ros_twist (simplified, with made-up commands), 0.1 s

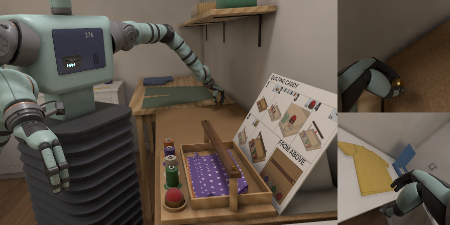R 400 -333 196, 25 -8 -96, 93 -26 26, 45, tips 13 10 105, 18 68 105, 3 68 105. L 193 779 35, 0 0 -100, -50 -87 0, 14, tips 13 -25 105, 18 -53 105, 3 -51 105. Base. Camera 793 -541 424, -56 78 -29, 82 57 -7

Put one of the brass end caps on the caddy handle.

right_twist: {linear: {x: 0.000, y: 0.000, z: 0.000}, angular: {x: 0.00, y: 0.00, z: 0.00}}
right_gripper: {position: 0.045}
right_thumb: {thumb_x: 0.000, thumb_y: 0.000, thumb_z: 0.000}
right_index: {index_x: 0.000, index_y: 0.000, index_z: 0.000}
right_middle: {middle_x: 0.000, middle_y: 0.000, middle_z: 0.000}
left_twist: {linear: {x: 0.017, y: -0.058, z: 0.015}, angular: {x: 0.00, y: 0.03, z: -0.20}}
left_gripper: {position: 0.001}
left_thumb: {thumb_x: 0.000, thumb_y: 0.000, thumb_z: 0.000}
left_index: {index_x: 0.000, index_y: 0.000, index_z: 0.000}
left_middle: {middle_x: 0.000, middle_y: 0.000, middle_z: 0.000}
cmd_vel: {linear: {x: 0.000, y: 0.000}, angular: {z: 0.00}}
